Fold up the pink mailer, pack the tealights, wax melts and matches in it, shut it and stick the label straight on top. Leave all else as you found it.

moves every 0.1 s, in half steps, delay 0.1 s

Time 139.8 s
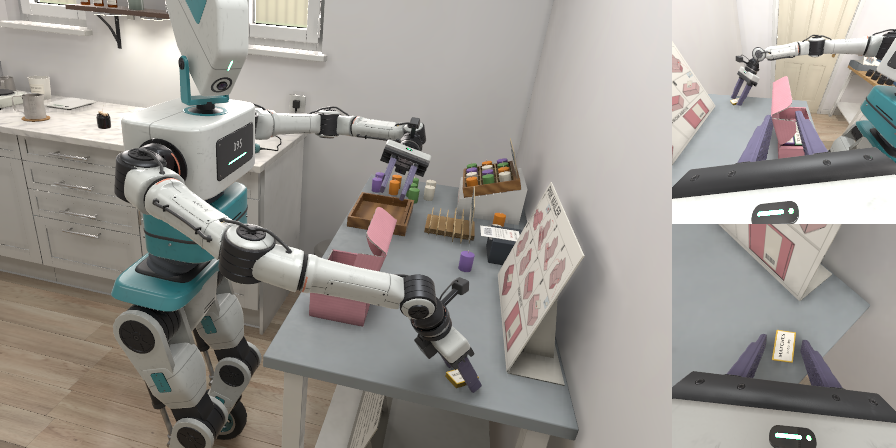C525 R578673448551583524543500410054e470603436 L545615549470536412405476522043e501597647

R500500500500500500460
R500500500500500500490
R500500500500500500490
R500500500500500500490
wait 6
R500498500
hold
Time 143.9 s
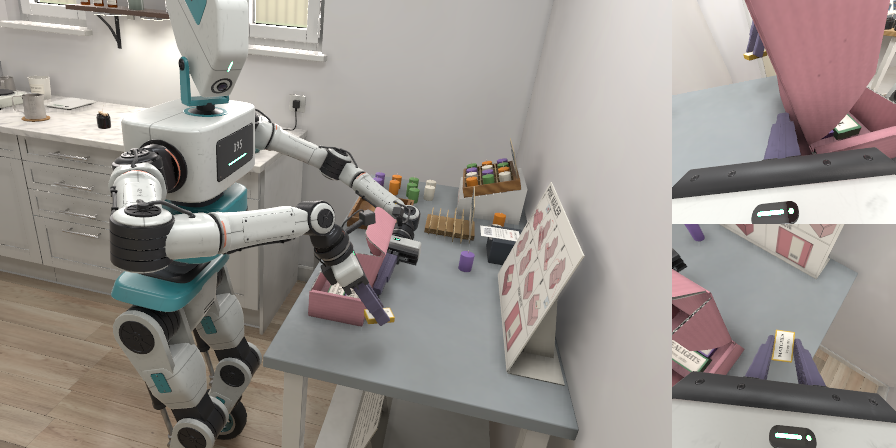C525 R530648465556582508515500401036e434585410 L538667513464538415407498538000e508621619

R412486546501516502500
R434494564501518502500e534486513
R462502583500520502500
R490510595500520502500
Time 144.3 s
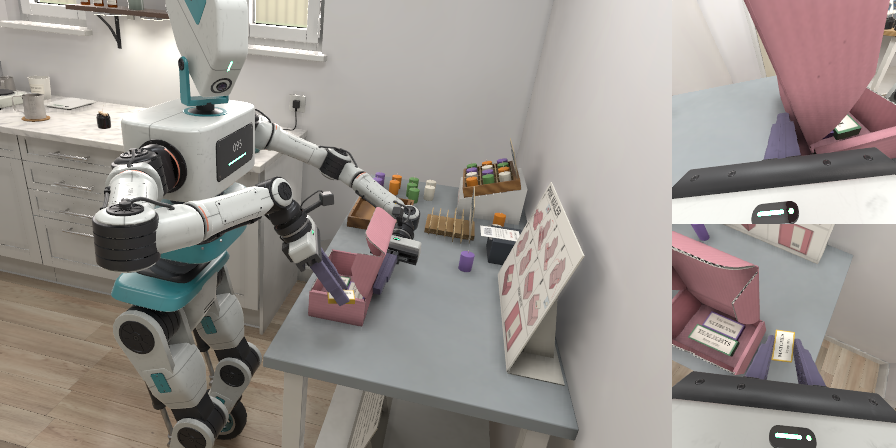C525 R513645477557582501502500400036e441583413 L538667513464538415407498538000e508621619

R508516599500518502500
R516516601500516500500e627498592
R516516601500516500500e614498605
R516520601502516500500
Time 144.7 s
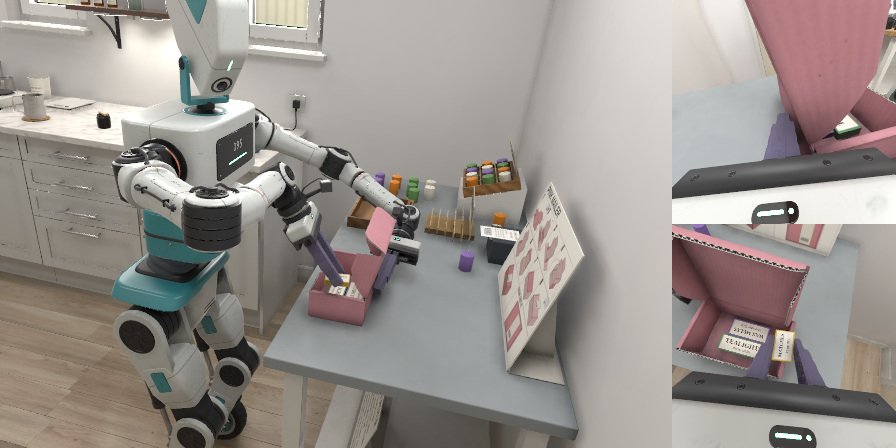C525 R514648496556583494490500401035e463583427 L538667513464538415407498538000e508620619

R515526597502516500500
R509550568500510498500
R505576536500504498500
R501572513
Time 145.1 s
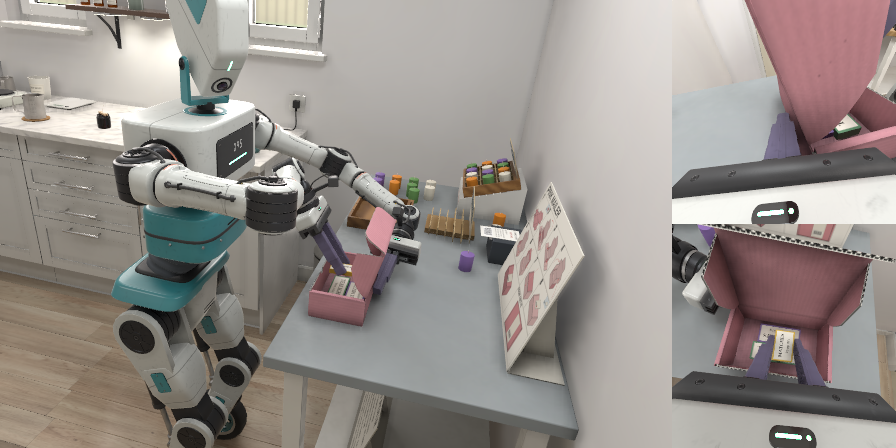C525 R517658516555583487478499402035e481590451 L538667514464538415407498538000e508621619

R500552502502500500510e502526509
R500528500
hold
hold
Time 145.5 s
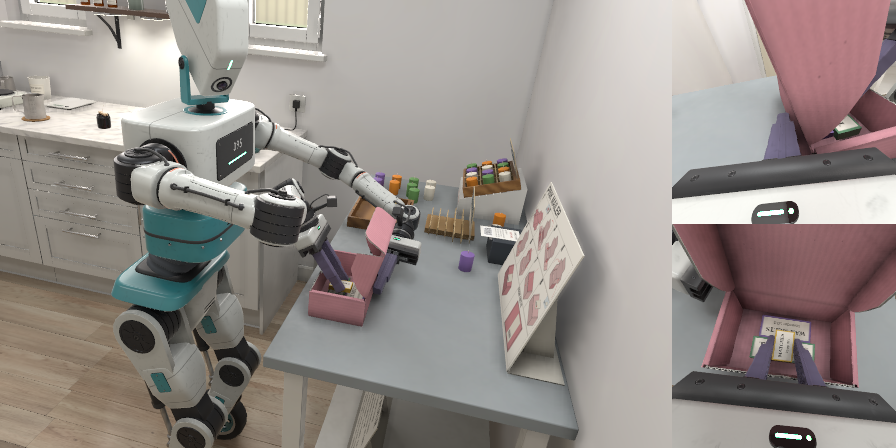C525 R517667517555583488478500403035e481594452 L538667513464538415407498538000e508620619

hold
hold
hold
hold
R500460500
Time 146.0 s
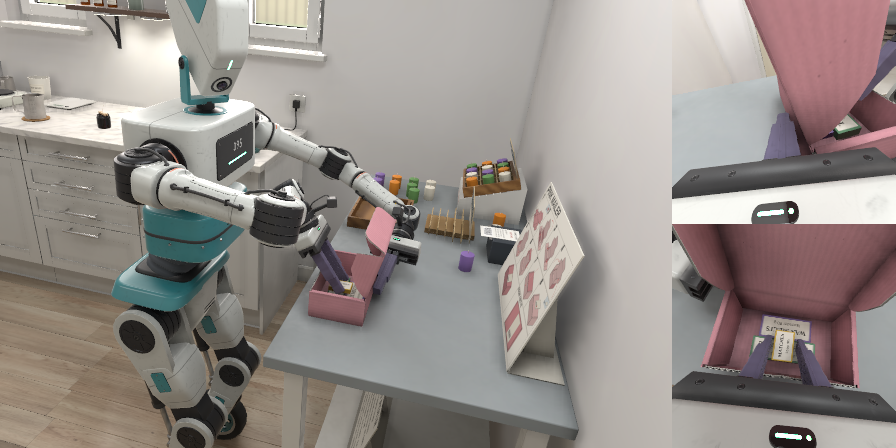C525 R517667517554583488478500402045e481594452 L538667513464538415407498538000e508620619

R498418500
R483408502
R472414505502496499497e493450494
R481414503509480496500
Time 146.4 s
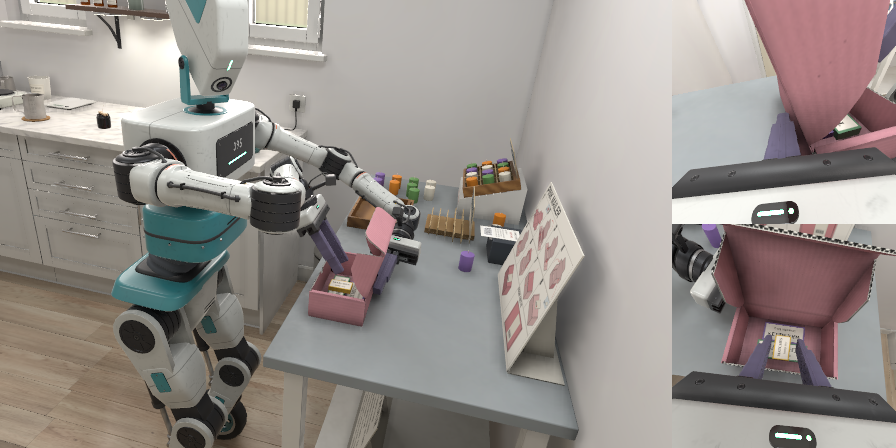C525 R515651517555583489479501402045e481587451 L538667513464538415407498538000e508620619

R494412499518464492500
R506416493525456492500
R513422491527452492500
R517422492527450490500
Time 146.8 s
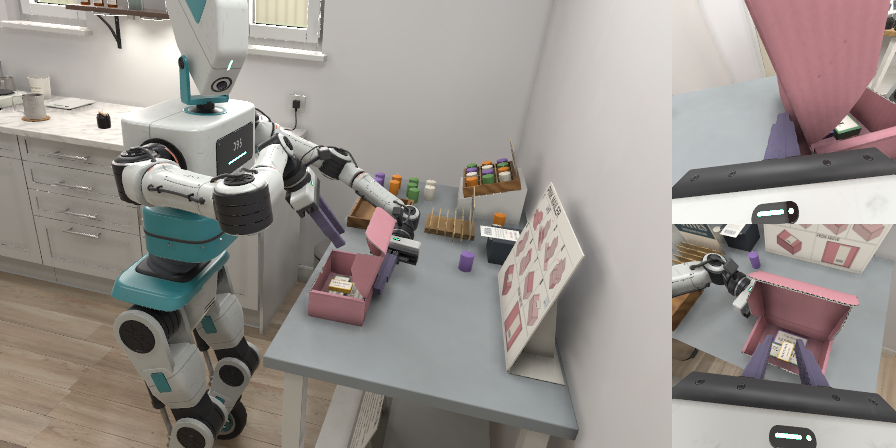C525 R514632517558580516506515401042e469580434 L538667513464538415407498538000e508620619

R518422492526450488500
R521426491526452488500
R526432488528452488500
R535444484528450488500
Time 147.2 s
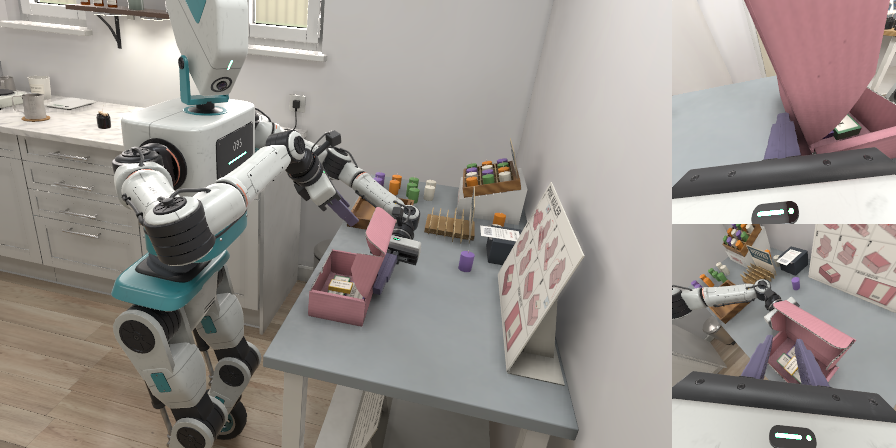C525 R518615515551568552543532415042e449584417 L538667513464538415407498538000e508620619

R545458478526450488500
R556476473526452488500
R563492473525452490500
R558510474525452490500
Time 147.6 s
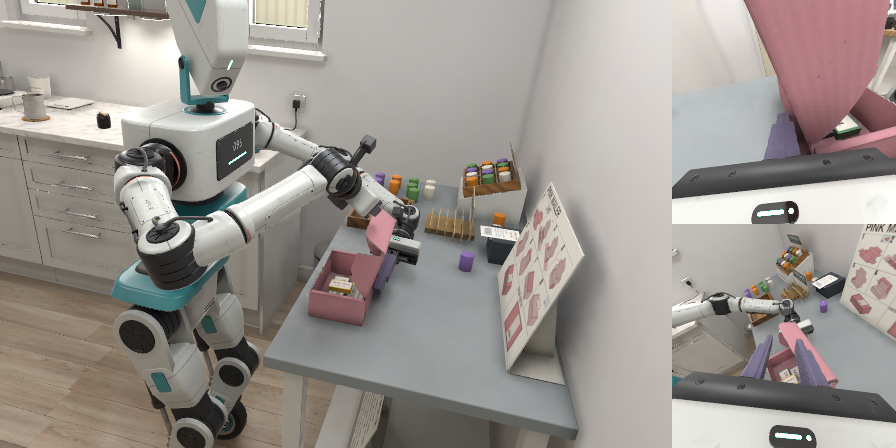C525 R529607509532551580572542444042e446594415 L538667513464538415407498538000e508620619

R551522478523456489500
R541540500519466490500
R532556529514478493500
R519546532507488496500
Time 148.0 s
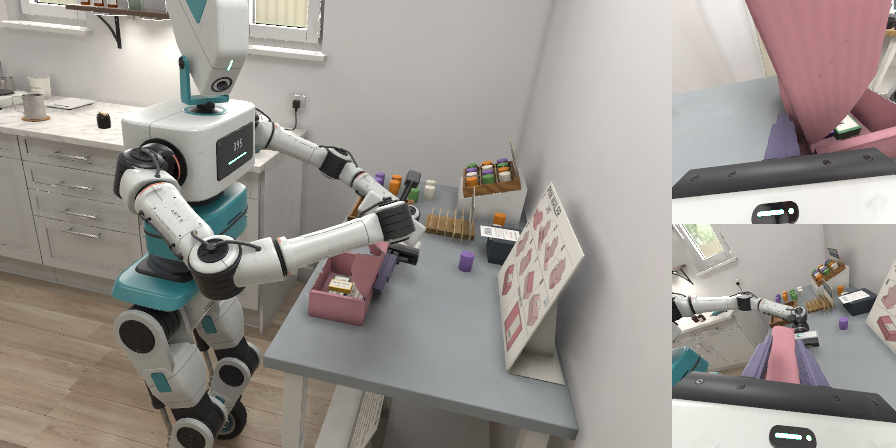C525 R539614507508535593587544476042e461605427 L538667513464538415407498538000e508620619

R509520515
hold
hold
hold
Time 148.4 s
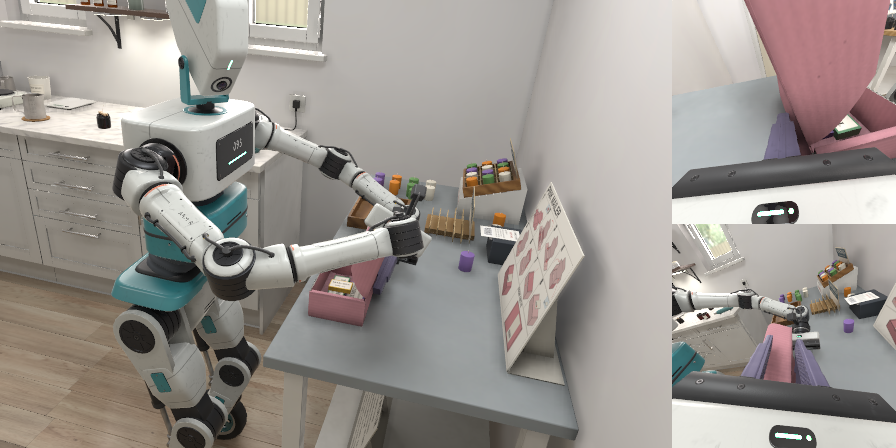C525 R541618510505533594588543480042e465608432 L538667513464538415407498538000e508620619

R496514501498500500500
R489528501500500502500
R489530503503500513500
R489524503505500522500
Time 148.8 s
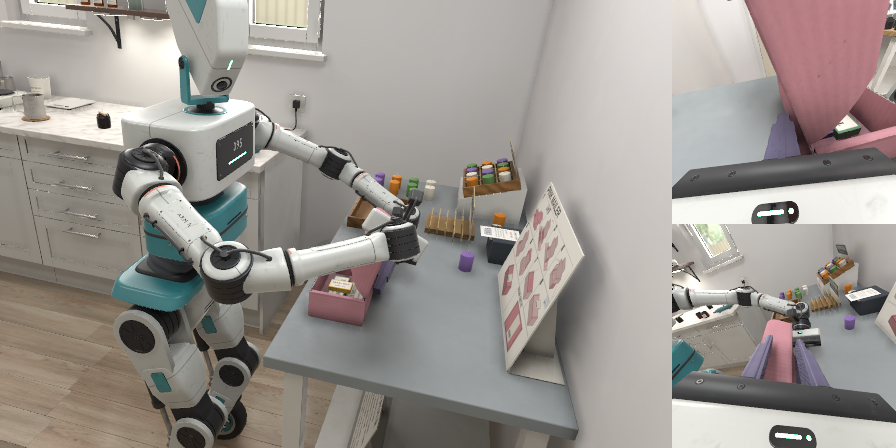C525 R540622511505533594587545480042e464610431 L538667513464538415407498538000e508620619

R480524505505500520500
R471524507503500511500
R465524508499500498500
R463524507495500488500
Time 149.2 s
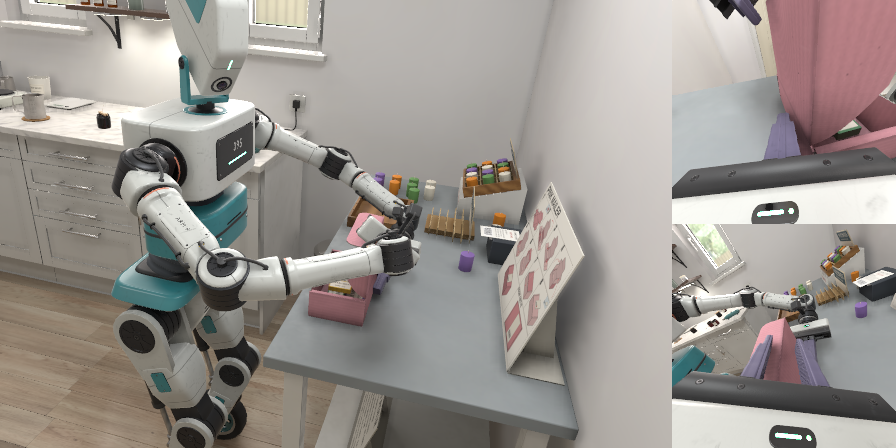C525 R535626512502530595581555481043e462613431 L538667513464538415407498538000e508620619

R467520506494498482500
R476514504493498478500
R481512503491500477500
R479512503492500475500
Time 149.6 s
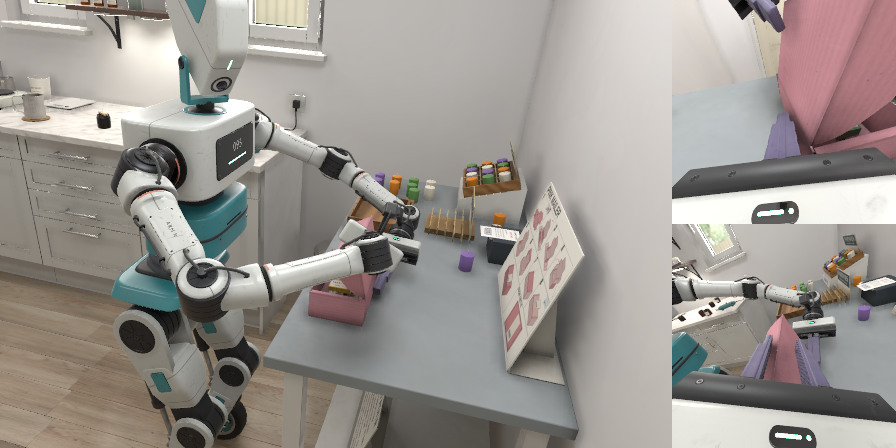C525 R528629514506533594588543480043e455616426 L538667513464538415407498538000e508620619

R474516504491500469500e463498474
R470520505489500462500e456502472
R466524506488500460500e453506476
R467526506488498458500
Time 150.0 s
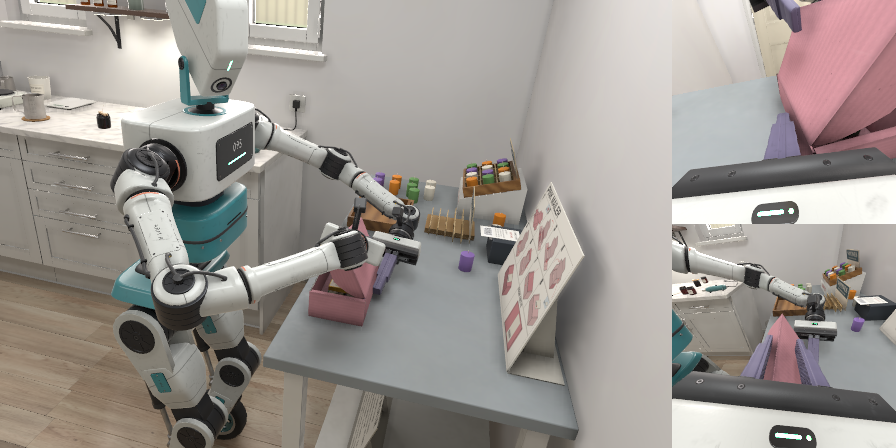C525 R522632515515536592596519477043e447616420 L538667513464538415407498538000e508621619

R470526505488498458500
R472528505488500458500
R474532506490500458500
R476532504490500458500
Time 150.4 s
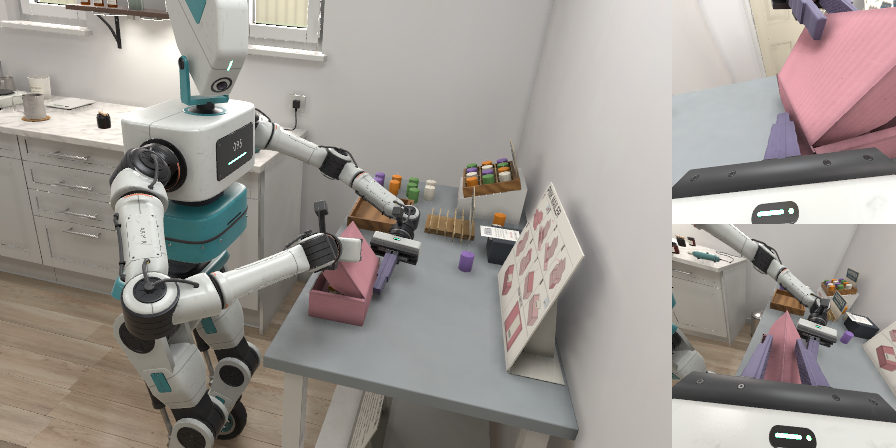C525 R515637517526537589597487477043e436618416 L538667513464538415407498538000e508621619

R478534505488500460500
R481536503488500460500
R483538502490500460500
R485536502490500466500
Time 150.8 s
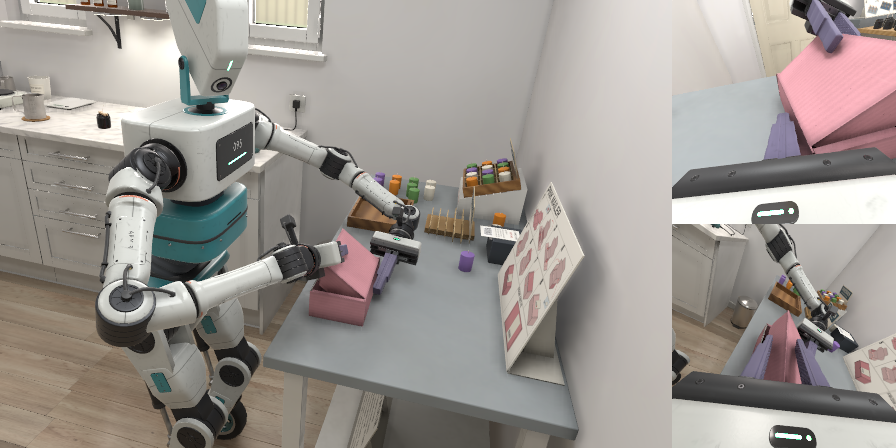C525 R510644518537533587588457479043e426621414 L538667513464538415407498538000e508621619

R487526501497500495500
R492516500506498526500
R494512500508498535500
R496514501506500533500
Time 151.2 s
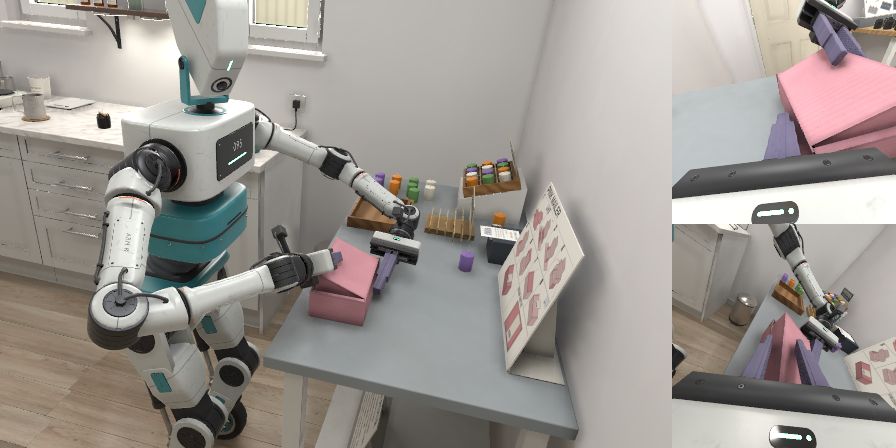C525 R508649518536534587589458480043e423623414 L538667513464538415407498538000e508621619

R496514501507500531500
R498512501507500529500
R498514500506500526500
R500514500504500524500
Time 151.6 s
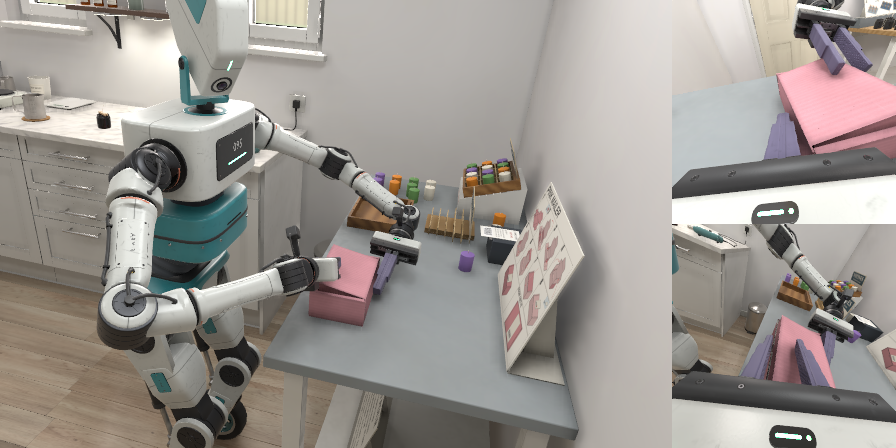C525 R507652518528536589596480478043e426623415 L538667513464538415407498538000e508621619

R500516500505500522500
R502514500505500520500
R502510500503502513500
hold
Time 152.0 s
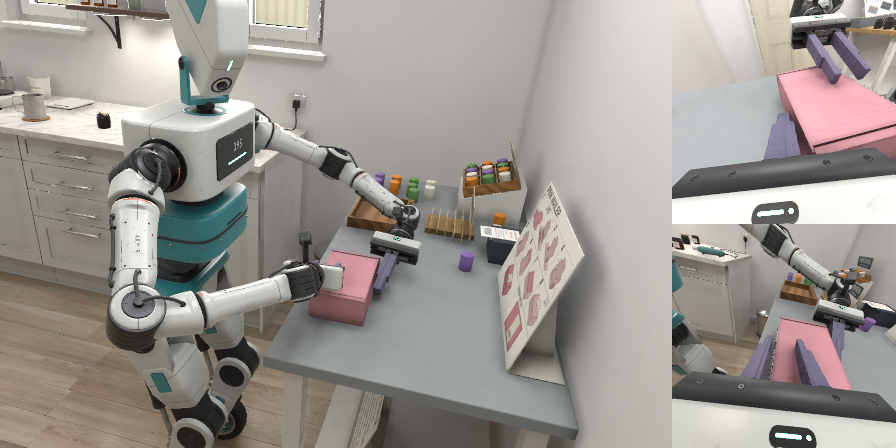C525 R507655519522537590597497477042e429625417 L538667513464538415407498538000e508621619

hold
hold
R502470476498498501500
R505440450498498501528
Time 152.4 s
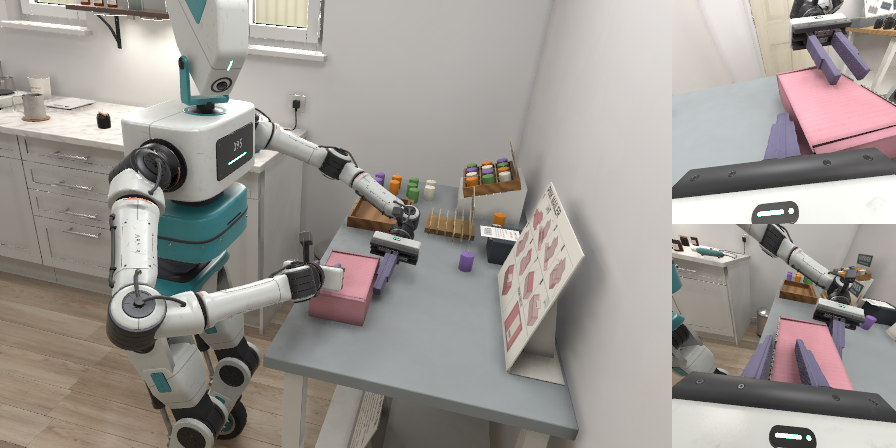C525 R507654518522537590597497477042e429625417 L538667513464538415407498538000e508621619

R512442429500498500500
R515460417500496502500e491468485
R519470410500496502500
R521474410500496502500
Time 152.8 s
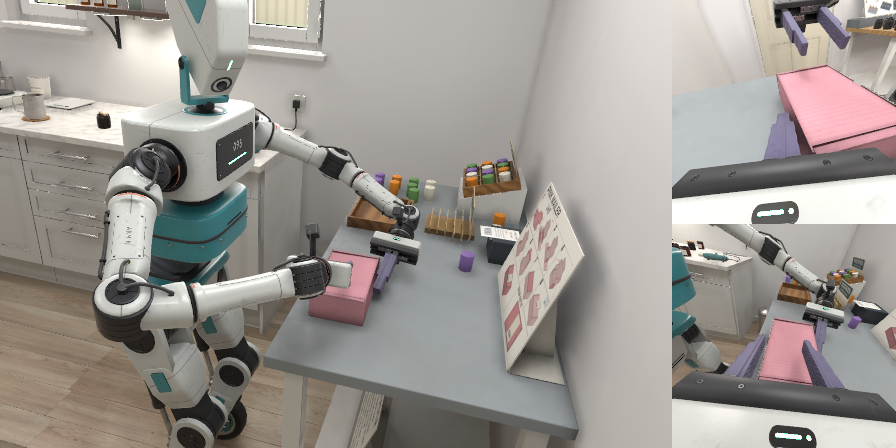C525 R510642499520539590598498479070e426616412 L538667513464538415407498538000e508620619

R521474408500496502500
R521474408498496501500
R519474410498496501500
R519476410498496501500
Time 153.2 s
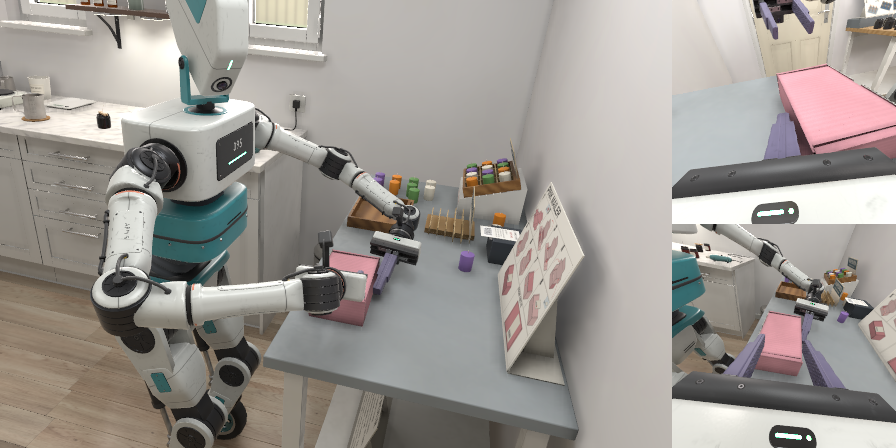C525 R514637481517540590598499482070e428614412 L538667513464538415407498538000e508620619

R521474408498496500500
R521476417498496501500 L504500507500498500500
R513486450 L519496538500486500500
L536492571500474500500
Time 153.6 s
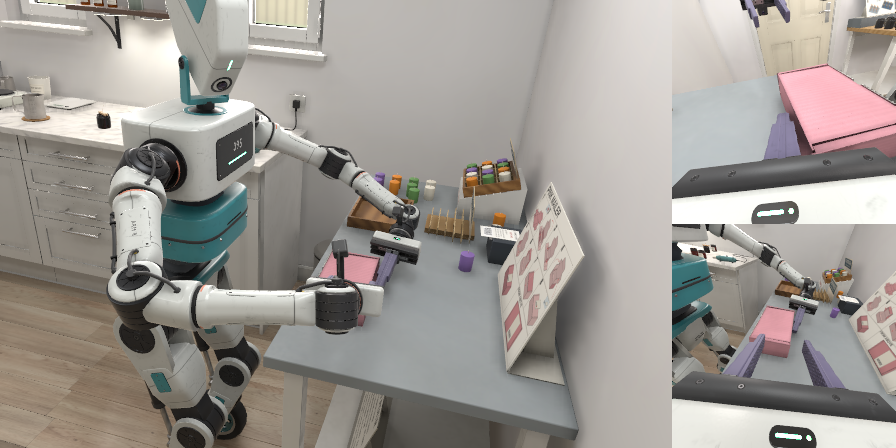C525 R518632462514540590599500485070e434611413 L539667515466538414407498536000e508620620

R500502502500500500500 L539488590498474500500
L536484592499478498500
L542484587506478493500
L551480583512480486530
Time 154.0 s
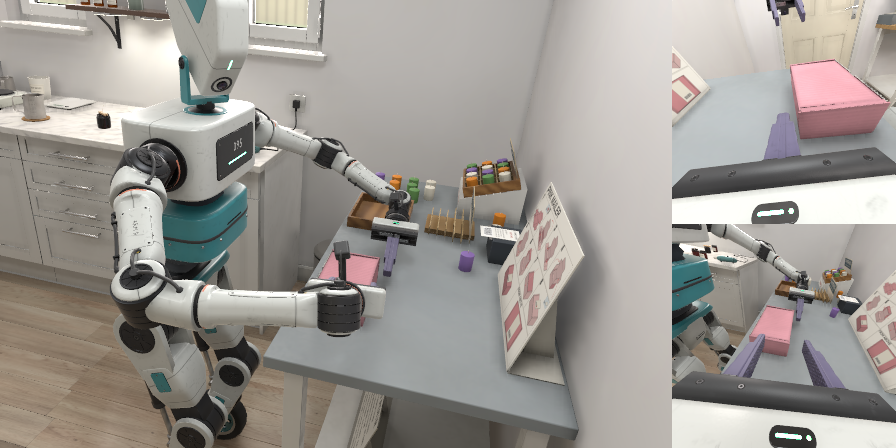C525 R519632462514540590599500485070e435611413 L547664534484539409401499517000e502618637

L561480577519482476500
R500500500 L571482570525482467500e488448540
L574482564528482464500
L577482563529482460500
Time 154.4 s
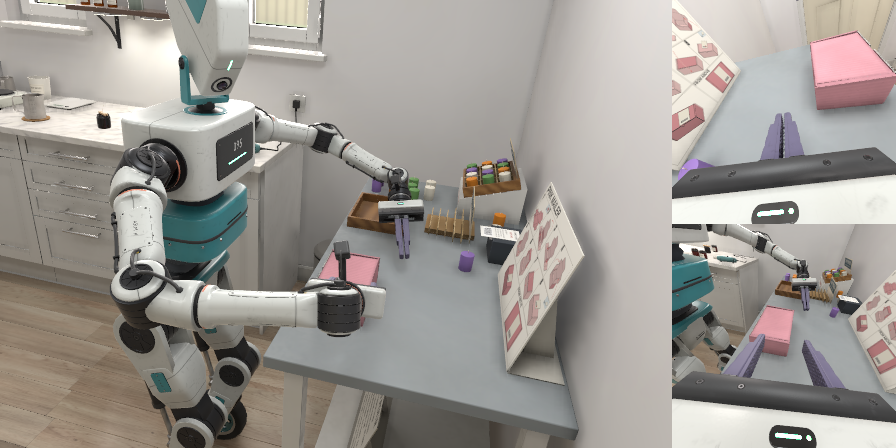C525 R518632462514540590599500485070e435611413 L561660551506553416402518504015e497609649

L579482561531482460500
L579482561531482460500
L579482563531482460500
L577482563530482462500
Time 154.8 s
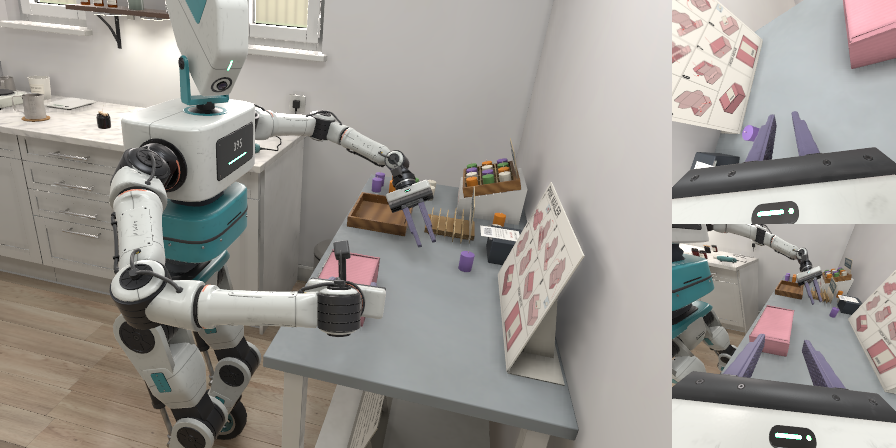C525 R518632462514540590599500485070e435611413 L581656566538565435413550499030e495599654

L579482563530482462500
L579482561533482461500
L579482561533480461500
L577482561531480460500
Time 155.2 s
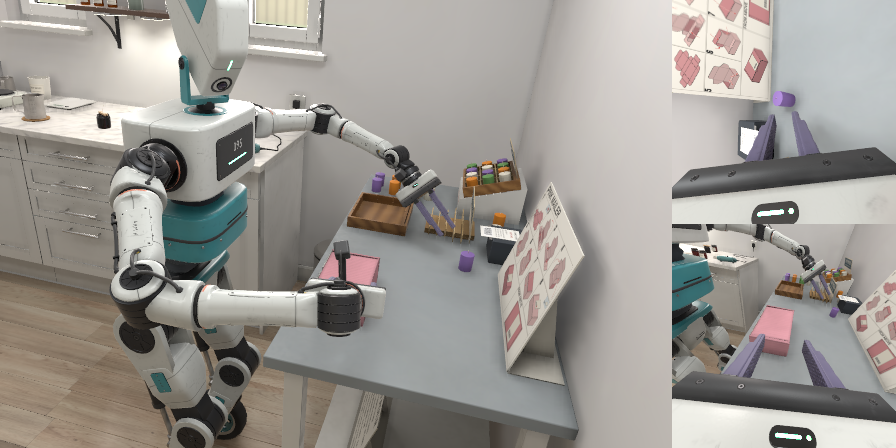C525 R518632462514540590599500485070e435611413 L596652579562564454429570502030e495595654

L579482563531482460500
L573482560528482462500
L544490536519488476500
L515496512
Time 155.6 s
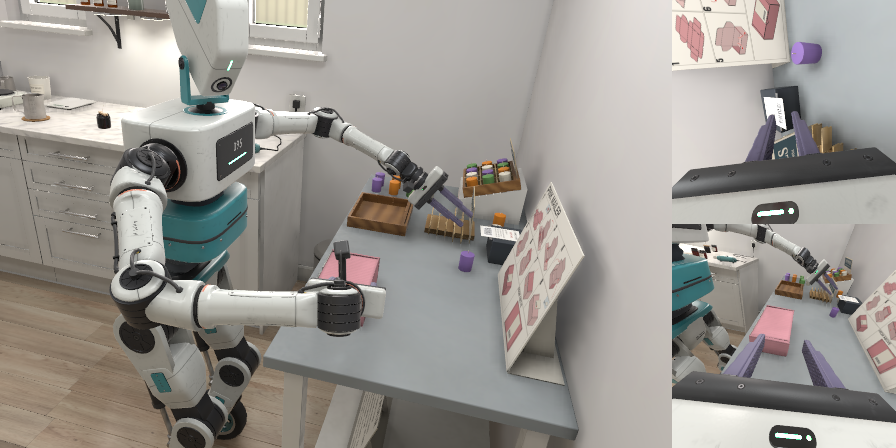C525 R519632462514540590599500485070e435611413 L611648591582552476449586511030e497597652

hold
hold
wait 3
L500502500
hold
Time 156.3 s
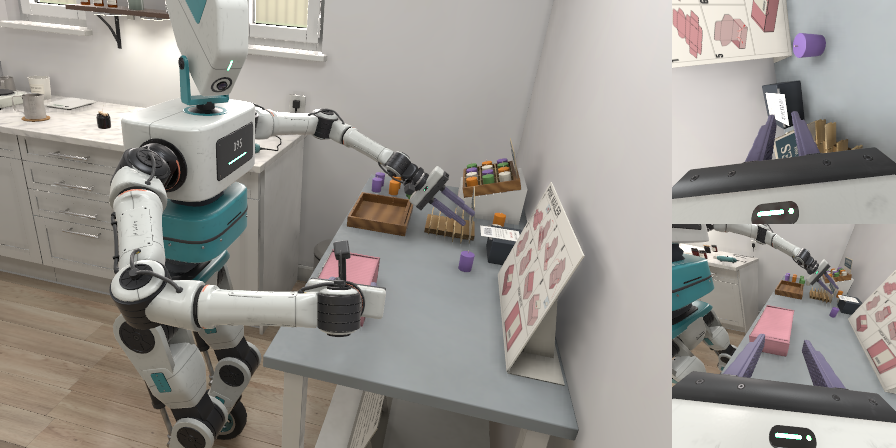C525 R518632462514540590599500485070e435611413 L612648592583551477451586511030e497598652

L500502500
hold
hold
L522512495500498500500e515502481
L544524490500496500500e531506460
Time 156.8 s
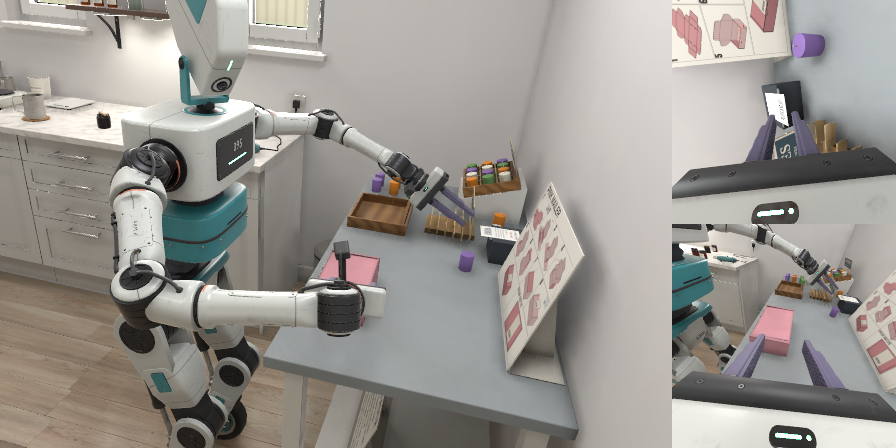C525 R518632462514540590599500485070e435611413 L612648592583551477451586511030e497599651

L553528487e535510451
L549528488500498500500e531512452
L537520491
L524510496500498498486
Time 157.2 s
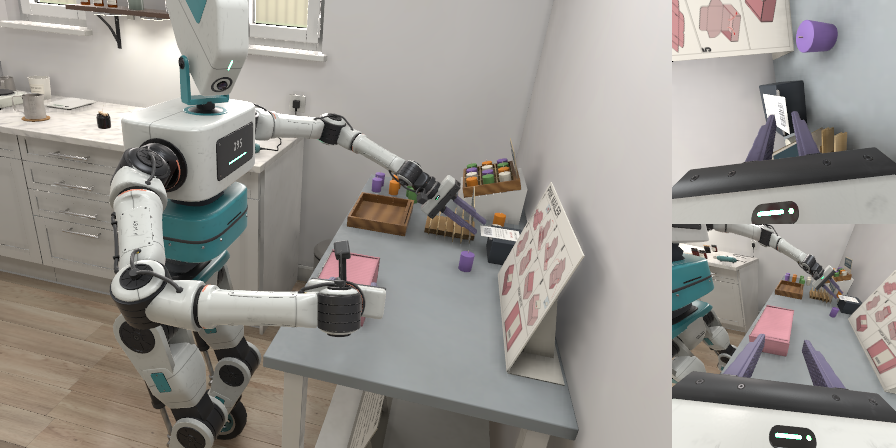C525 R519632462514540590599500485070e435611413 L622654589584551479450586510030e504600642

L515494498
L509482498500500500500
L504484499
L500494500
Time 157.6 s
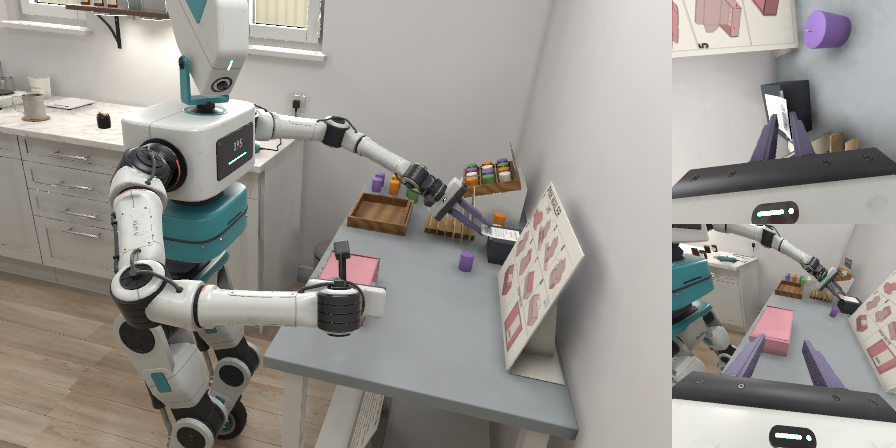C525 R518632462514540590599500485070e435611413 L626654588584550480451586510016e507600638

hold
L500498500500500500484
hold
L502496500
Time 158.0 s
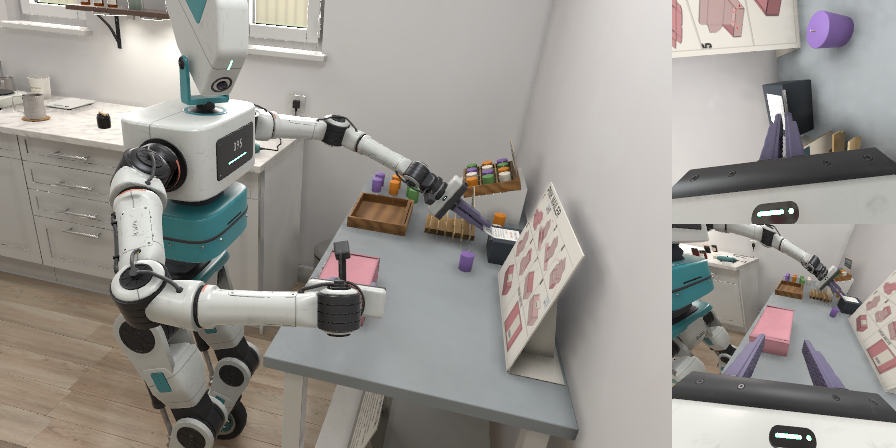C525 R518632462514540590599500485070e435611413 L626653588584551480451586510000e507600638

L506474500
L511448497
L517438496
L517440496
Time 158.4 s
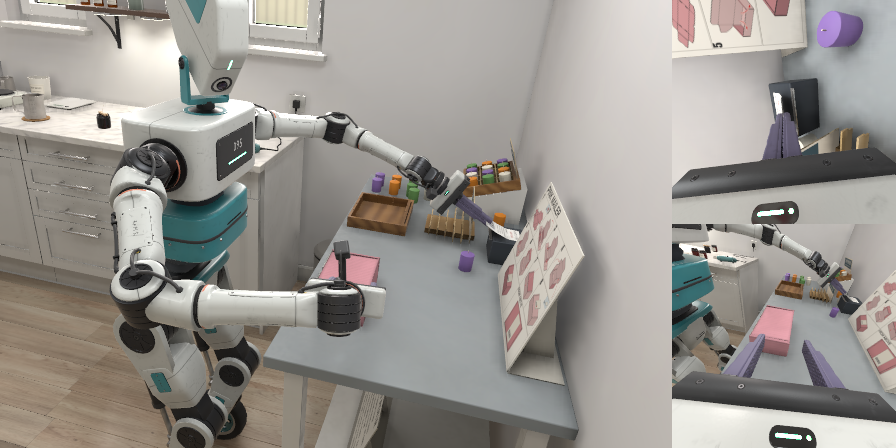C525 R518632462514540590599500485070e435611413 L628647588584550480451586510000e507597638

L513438497
L509442498
L505462497
hold
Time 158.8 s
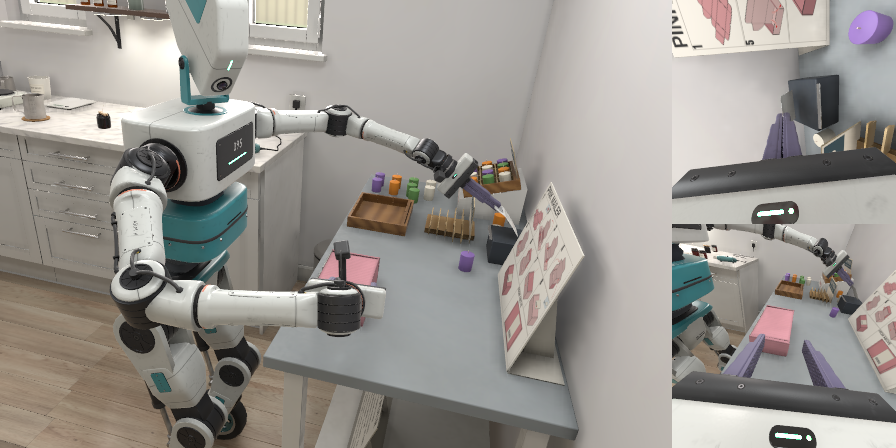C525 R518632462514540590599500485070e435611413 L631633587584550480451586510000e508590636

hold
hold
hold
L464492480
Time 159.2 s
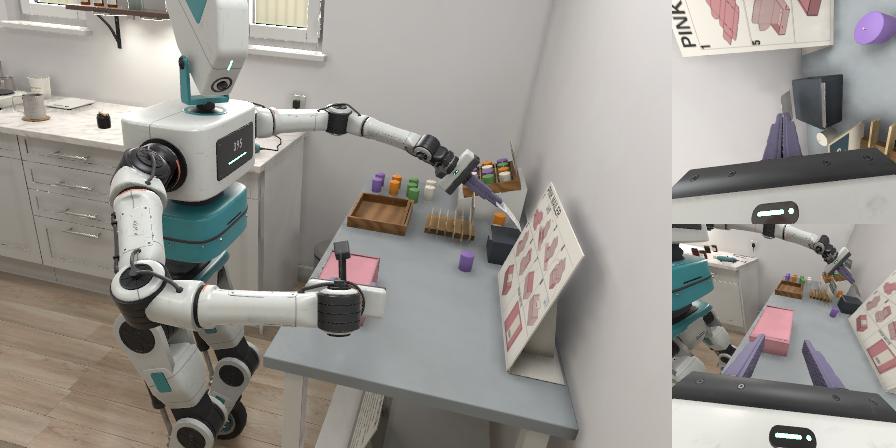C525 R518632462514540590599500485070e435611413 L631632587584551480450586510000e508590636

L427484463
L413476459e475486541
L416476458
L416480456
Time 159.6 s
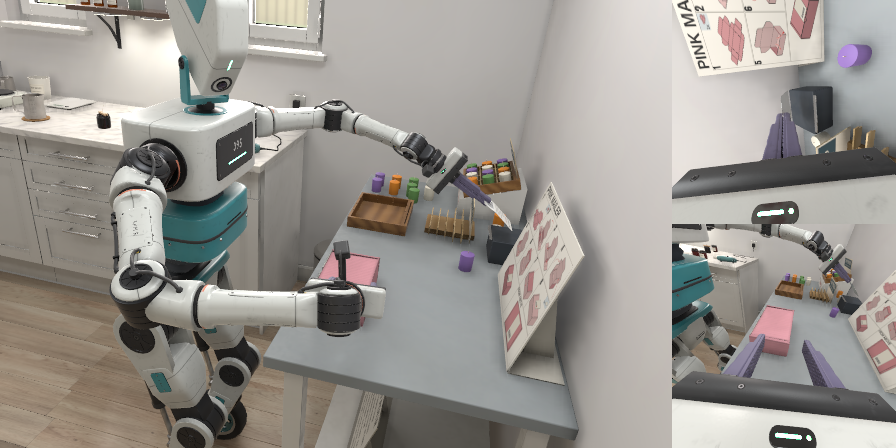C525 R518632462514540590599500485070e435611413 L618629581584550480451586510000e504589643

L414480455
L414478455
L414482455
L414490455
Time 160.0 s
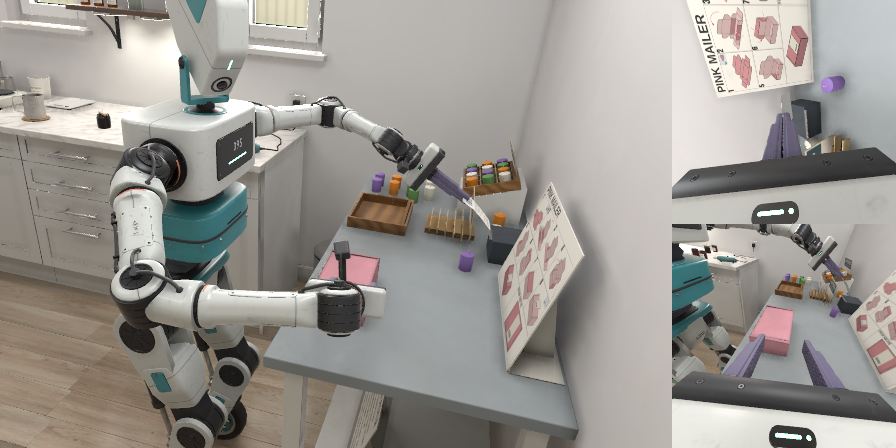C525 R518632462514540590599500485070e435611413 L599625571584550480451586510000e501587647

L414498455e503494495
L412508455e506492491
Re500494498 L414514455
L414518455
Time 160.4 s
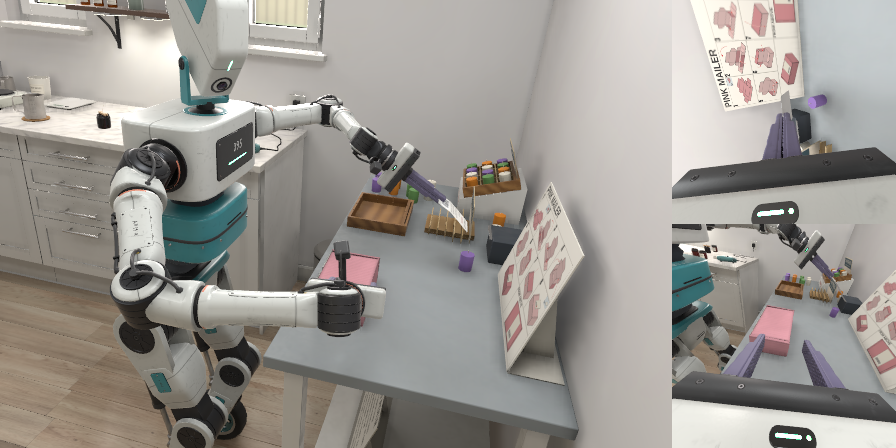C525 R518632462514540590599500485070e435611413 L578625560584550480451586510000e502586646

L414520455
L414522455
L414520455
L414520455
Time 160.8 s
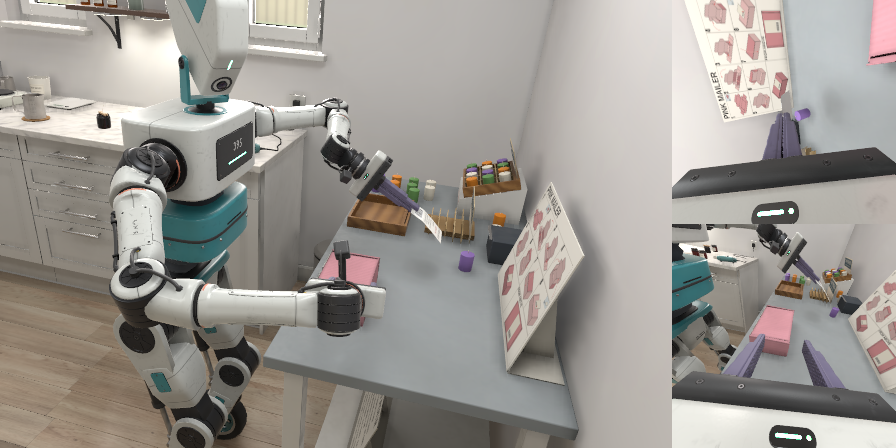C525 R518632462514540590599500485070e435610413 L561628551584550480451586510000e506588640

L422518459
L453512476
L485504492500500500500
hold
